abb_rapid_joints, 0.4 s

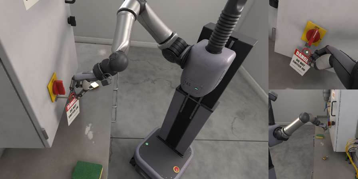R joints 151 41 25 114 66 65 -47, 557 -259 1071, 44 3 -90, 47 -86 20, 0, tips 12 34 104, 19 44 104, 7 42 105, -9 36 47. Torso joints 765. Camera 765 151 1531, -59 -44 -68, -67 73 11
MoveAbsJ [151.5,41.2,25.2,113.5,66.3,64.5,-46.5], vmax, fine, tool0;
g_MoveTo 0.0;
Set_thumb [12.3,34.5,103.9];
Set_index [19.5,44.2,104.4];
Set_middle [6.6,42.0,105.1];
Set_ring [-8.7,35.8,46.8];
Set_torso [764.8];

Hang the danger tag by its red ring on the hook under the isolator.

MoveAbsJ [148.2,41.7,24.1,108.3,64.6,60.9,-48.5], vmax, fine, tool0;
Set_thumb [11.4,46.4,99.1];
Set_index [18.4,39.5,102.3];
Set_middle [5.0,36.0,101.8];
Set_ring [-8.6,35.3,47.1];
